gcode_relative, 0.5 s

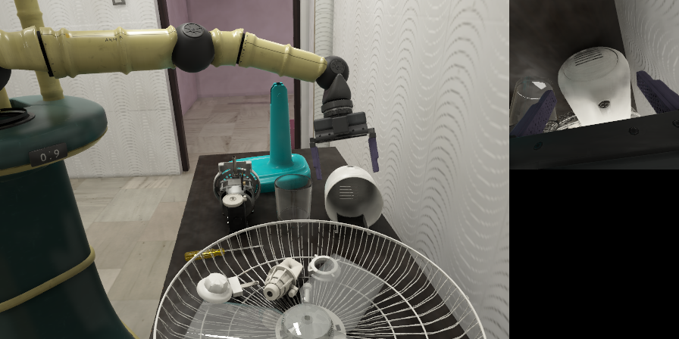R 509 518 844, 39 -30 -87, 81 57 17, 110. Camera 865 -139 1181, -64 65 -41, 73 68 -6

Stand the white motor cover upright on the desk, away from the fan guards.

G91 G1 X11.3 Y-3.9 Z-32.3 A0.0 B0.0 C-0.1 S110.0
